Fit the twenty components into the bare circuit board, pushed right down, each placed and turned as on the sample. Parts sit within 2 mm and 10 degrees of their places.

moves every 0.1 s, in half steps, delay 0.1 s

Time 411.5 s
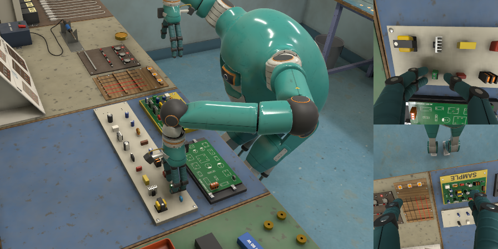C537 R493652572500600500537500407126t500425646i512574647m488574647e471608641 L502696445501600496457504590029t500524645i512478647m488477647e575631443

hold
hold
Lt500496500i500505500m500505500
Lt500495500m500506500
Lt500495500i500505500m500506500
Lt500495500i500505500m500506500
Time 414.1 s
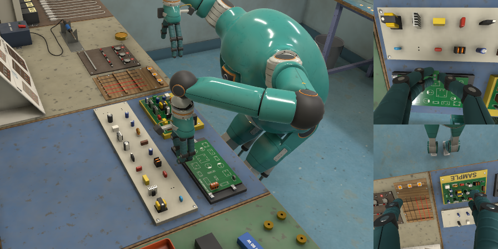C537 R494652572500600500537500407126t500425646i512574647m488574647e471608641 L508685465501600496456504590007t500513646i512488647m488489647e578627444

L531510600
L524520581501498498500e473494505
L515528550
L506530523
L503528508
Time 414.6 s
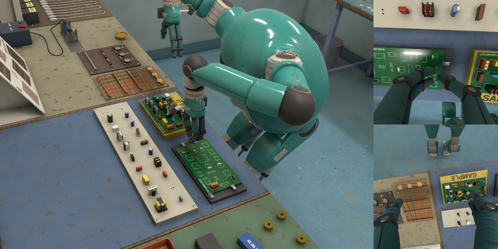C537 R493652572500600500537500407126t500425646i512574647m488574647e471608641 L515688489501600495454505589007t500513646i512488647m488490647e572626445

L499524502
L498514499
L500508500
hold
hold
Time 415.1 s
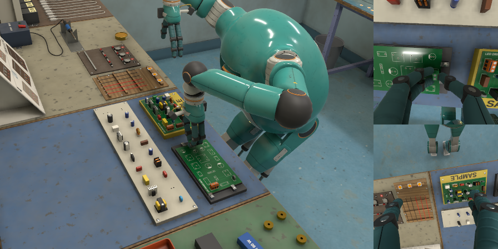C537 R493652572500600500537500407126t500425646i512574647m488574647e471608641 L515694490502600496454504589007t500513646i512488647m488490647e571627444

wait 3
L501498498
L502498496
L502500496501500503500
L501504498
L500506500500500500500
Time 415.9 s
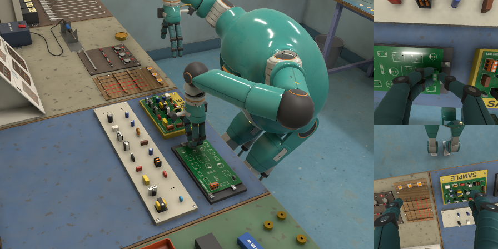C537 R493652572500600500537500407126t500425646i512574647m488574647e471608641 L516694489501600496454503589007t500513646i512488647m488490647e572627444

L500506500
hold
hold
hold
L500502500
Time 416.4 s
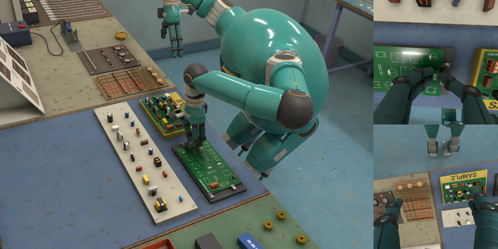C537 R493652572500600500537500407126t500425646i512574647m488574647e471608641 L516695489501600496454504589007t500513646i512488647m488490647e572628444

L500506500
L500506500
L500504500i500502500m500502500
Lt500499500i500501500m500501500
Lt500501500i500499500m500499500
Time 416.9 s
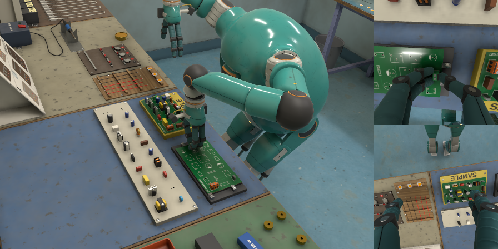C537 R493652572500600500537500407126t500425646i512574647m488574647e471608641 L516696489501600496454504589008t500513646i512488647m488489647e572628444

Lt500503500i500498500m500498500
Lt500503500i500497500m500497500
hold
Lm500497500
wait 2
Lt500499500
hold
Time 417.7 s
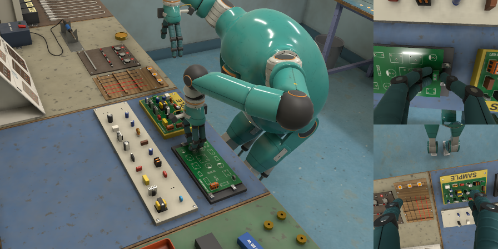C537 R493652572500600500537500407126t500425646i512574647m488574647e471608641 L516696489501600496454504589014t500516646i512485647m488485647e572628444

hold
L500490500
L498478499t500501500i500499500m500499500
L491468500
L475462501
L442464505t500501500
L410474506e423494520
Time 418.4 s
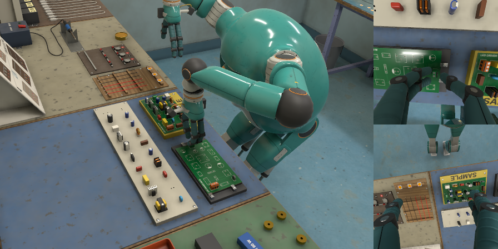C537 R494652572500600500537500407126t500425646i512574647m488574647e471608641 L513689489501600496454504589016t500517646i512484647m488484647e571627445

L386486506e404496531
L379498505e402504536
L390510506500500500500e412510537
L411520505
L444528501
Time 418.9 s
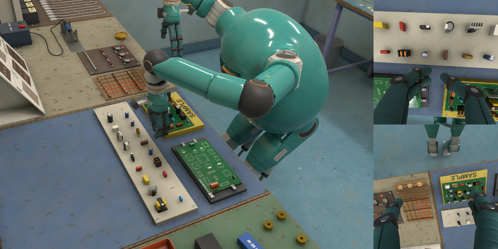C537 R493652572500600500537500407126t500425646i512574647m488574647e471607641 L485686491502600497454504589016t500517646i512484647m488484647e547627453

L475534501
L494530499
L498524499
L500514500
L500508500
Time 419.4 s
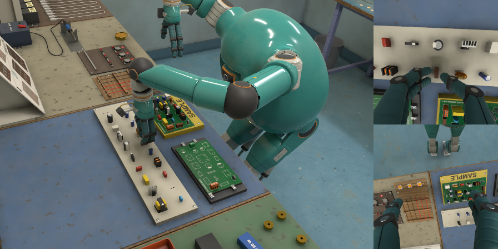C537 R494652572500600500537500407126t500425646i512574647m488574647e471608641 L478694491502600496454504589016t500518646i512484647m488484647e541631455

hold
hold
hold
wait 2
L500506500
L500510500t500495500i500505500m500506500
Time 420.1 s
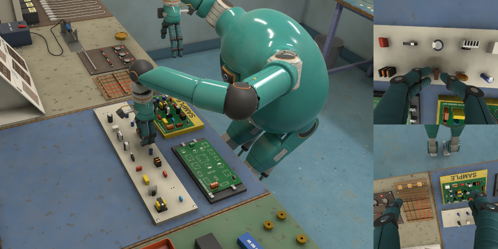C537 R493652572500600500537500407126t500425646i512574647m488574647e471608641 L478695491501600496454504589016t500518646i512484647m488484647e541631455

L501512503t500494500i500506500
L501508503t500494499i500506499m500507499
L500504500t500494499i500507499m500507499
Lt500498499i500502499m500502499
Lt500496499i500503499m500503499
Lt500496498
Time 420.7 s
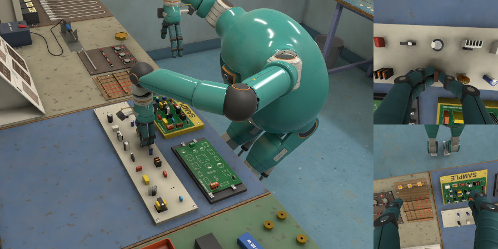C537 R493652572500600500537500407126t500425646i512574647m488574647e471608641 L478697491501600496454504589006t500513646i512489647m488490647e541632455

hold
hold
L500490500
L500478500
L504464497
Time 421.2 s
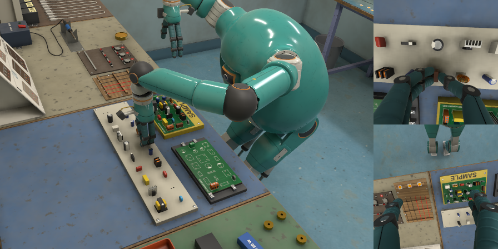C537 R493652572500600500537500407126t500425646i512574647m488574647e471608641 L478696491501600496454504589006t500512645i512489647m488490647e541632455

L513456493
L534454477
L560460461
L584474444
L597488436e609488460
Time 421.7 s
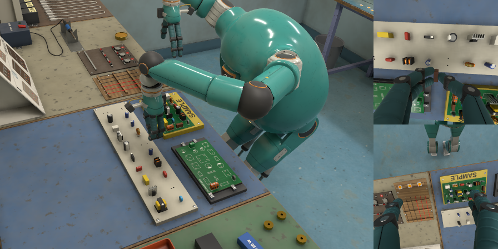C537 R493652572500600500537500407126t500425646i512574647m488574647e471608641 L487685485501600496454504589006t500512645i512489647m488490647e549628452

L604496431e619490468
L604498431e622496476
L604500431e623500486
L604500431
L604502431
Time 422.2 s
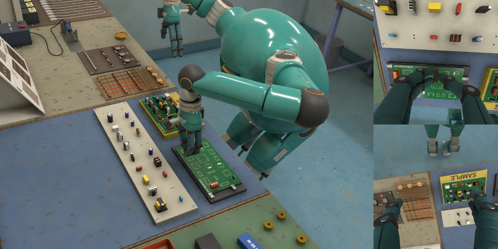C537 R493652572500600500537500407126t500425646i512574647m488574647e471608641 L515684466501600496454504589006t500512645i512489647m488490647e581626444

L601502432
L589508442
L572518453
L544526470
L521532486
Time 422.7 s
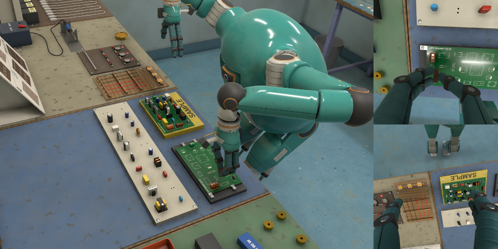C537 R494652572500600500537500407126t500425646i512574647m488574647e471608641 L538687451501600496454504589006t500512645i512489647m488490647e610626448

L504530496
L501522498
L499514502
L500508500
hold
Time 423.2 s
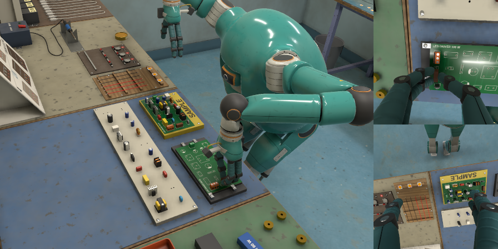C537 R493652572500600500537500407126t500425646i512574647m488574647e471608641 L539693450502600496454504589006t500512645i512489647m488490647e612626449

hold
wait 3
L500502500500496500500
L500504500
L501506498498496499500
L501506498
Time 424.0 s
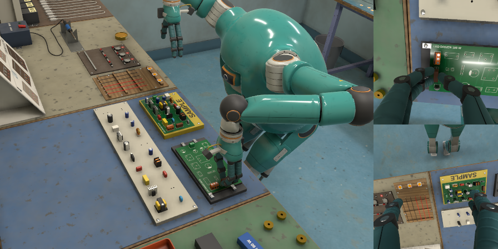C537 R493652572500600500537500407126t500425646i512574647m488574647e471608641 L539694450502600496453504588006t500512645i512489647m488490647e612626449

L500504500500500500500
L500504500
hold
hold
hold
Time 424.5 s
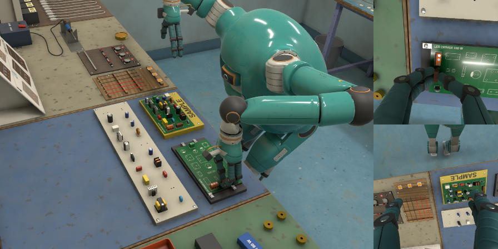C537 R493652572500600500537500407126t500425646i512574647m488574647e471608641 L539695450502600496452504588005t500512645i512489647m488489647e612626449

L500502500
L500506500
L500506500
L500504500t500498499i500502499
Lt500499500i500501500m500501500
Lt500501500i500499500m500499500
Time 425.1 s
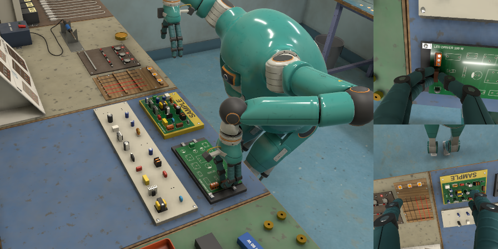C537 R493652572500600500537500407126t500425646i512574647m488574647e471608641 L539696450502600496452504588006t500512645i512489647m488490647e612626448

Lt500502500i500497500m500497500
Lt500503500i500496500m500496500
hold
Lt500502500
hold
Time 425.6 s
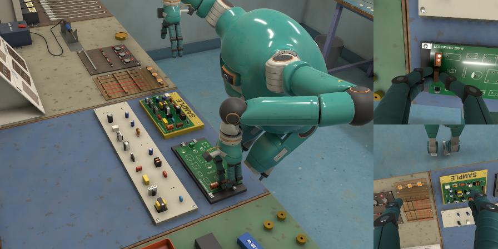C537 R493652572500600500537500407126t500425646i512574647m488574647e471608641 L539696450502600496452504588012t500515646i512486647m488488647e612626448

Lm500497501
Lm500496501
hold
Lt500499500m500495501
hold
L500500500
L500492500m500495501
L498480499t500503500i500497500m500492501
L490468497m500497500
L476462495t500502500i500498499m500500499
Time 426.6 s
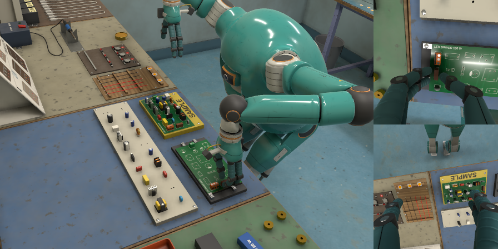C537 R494652572500600500537500407126t500425646i512574647m488574647e471608641 L539693450502600496452504588017t500517646i512484647m488481648e612626449

L443466489m500503499
L411474482
L389486476500502500500
L379496473e383506484
L375500473500502500500e376504494
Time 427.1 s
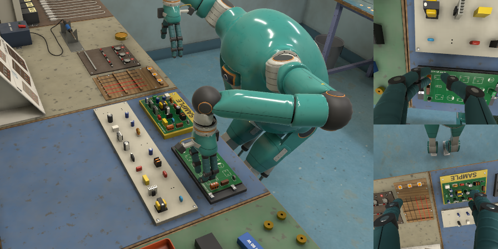C537 R493652572500600500537500407126t500425646i512574647m488574647e471608641 L518686445502600496453504588018t500518646i512483646m488483647e595627444

L377500474e379504505
L391510477
L411514480499502502500
L445520488
L476522495
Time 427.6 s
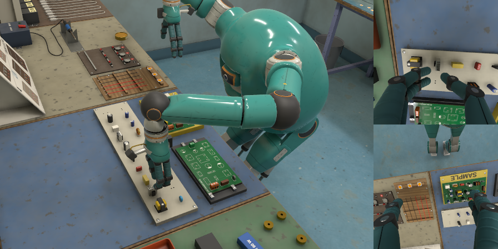C537 R493652572500600500537500407126t500425646i512574647m488574647e471608641 L490688439502600497454504589018t500518646i512483646m488483647e565629445

L493522496
L499518497
L500510500
L502504501
L502502501
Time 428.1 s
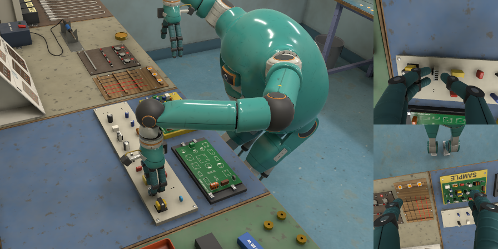C537 R493652572500600500537500407126t500425646i512574647m488574647e471608641 L488692439502600496454504589018t500518646i512483646m488483647e562631446

hold
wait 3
L500506500500498500500
L500512500t500495500i500503500m500504500
L500512500i500504500m500505500
L498508499t500495500i500504500m500505500
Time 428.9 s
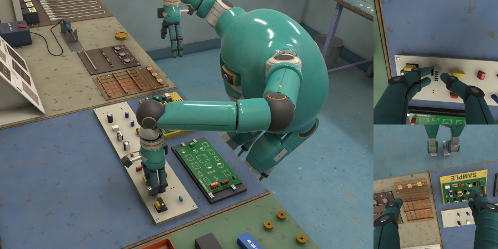C537 R493652572500600500537500407126t500425646i512574647m488574647e471608641 L489694439502600496453504588016t500517646i512483646m488484647e562632446

Lt500495500i500504500m500505500
Lt500495500i500504500m500505500
Lt500500499i500504500m500501500
Lt500497498i500501499m500503498
Lt500494498i500502499m500504498
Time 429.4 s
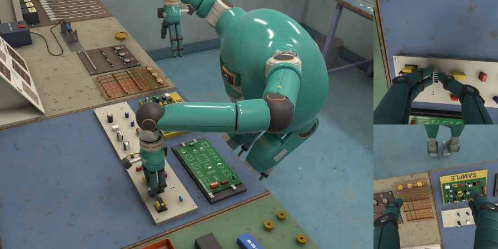C537 R494652572500600500537500407126t500425646i512574647m488574647e471608641 L488695439502600496453504588007t500512646i512488647m488488647e562632446

Lt500494498
L500498500
L500490500i500503499
L502480501
L504466502500496500500
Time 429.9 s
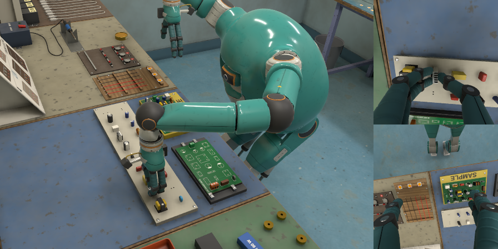C537 R493652572500600500537500407126t500425646i512574647m488574647e471608641 L488694439502600496453504588006t500511646i512487647m488489647e562632446

L508458506500490500500
L520456519502470501500
L533460532502448501500
L547474544500426500500
L556486554500414500500
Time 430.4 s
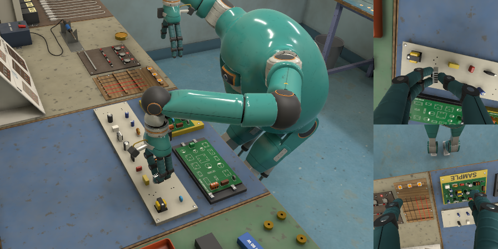C537 R493652572500600500537500407126t500425646i512574647m488574647e471608641 L493684443502600497435503576006t500511646i512487647m488489647e566629445

L561496557503408499500e554486495
L561498557503406499500
L560500559501404498500
L559502556501406498500
L552508548501418498500
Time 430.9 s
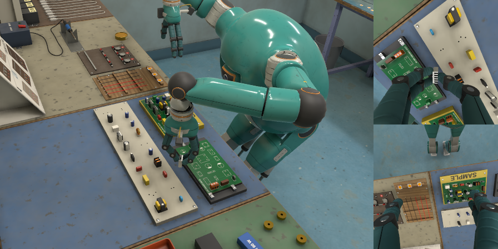C537 R494652572500600500537500407126t500425646i512574647m488574647e471608641 L508682458502600500400502503006t500511646i512487647m488489647e580626444

L541518538502434496500
L526528524502458496500
L512532513501480498500
L503530504
L500522500
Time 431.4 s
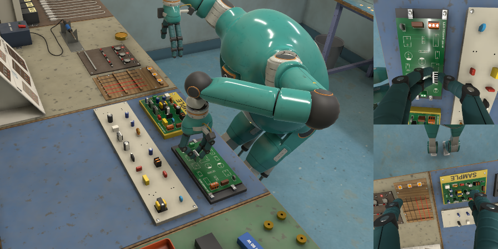C537 R493652572500600500537500407126t500425646i512574647m488574647e471608641 L518687467503600502411504455006t500511646i512487647m488489647e587626443

L500514500
L500508500
hold
hold
hold
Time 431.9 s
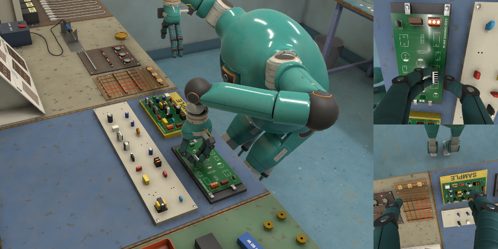C537 R493652572500600500537500407126t500425646i512574647m488574647e471608641 L518691467504600502411504454006t500511646i512487647m488489647e587627443

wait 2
L498500499500502500500
L498502499500504500500
L498504499
L498504499500502500500
L500506500
hold
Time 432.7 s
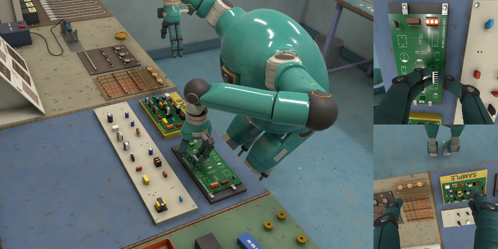C537 R493652572500600500537500407126t500425646i512574647m488574647e471608641 L518691467504600502410504456006t500511646i512487647m488489647e586627443

L500502500
hold
hold
L500504500
L500506500
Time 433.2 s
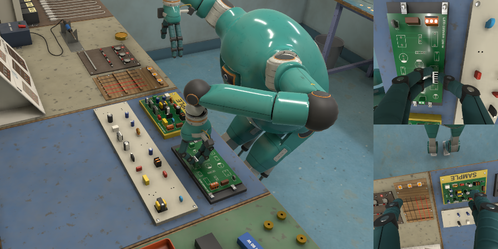C537 R493652572500600500537500407126t500425646i512574647m488574647e471608641 L518692467504600502410504456006t500511646i512487647m488489647e586627443

L500506500
L500504500t500497499m500502499
Lt500499500i500501500m500501500
Lt500501500i500499500m500499500
Lt500502500i500498500m500498500
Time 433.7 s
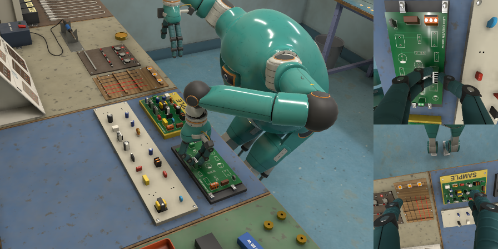C537 R493652572500600500537500407126t500425646i512574647m488574647e471608641 L518693467504600502410504456007t500512646i512487647m488488647e586628443

Lt500503500i500496500m500497500
Li500497500
Lt500502500i500499500
Li500501500
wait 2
L500492500
L498484499t500501500
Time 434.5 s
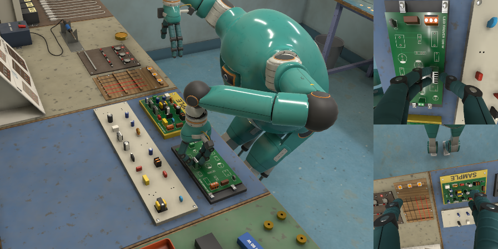C537 R493652572500600500537500407126t500425646i512574647m488574647e471608641 L518693467504600502410504456014t500516646i512485647m488485647e586628443

L491476496
L479472489
L449474477500498500500e459492502
L422480463499496502500e435490505
L415498460
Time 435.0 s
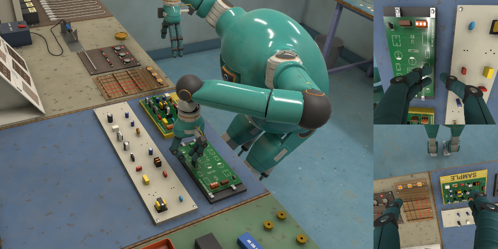C537 R494652572500600500537500407126t500425646i512574647m488574647e471608641 L510687463503600502411504456014t500517646i512485647m488485647e582627443

L424516464499498502500
L451528478499498502500
L477532488
L494530495
L498524499
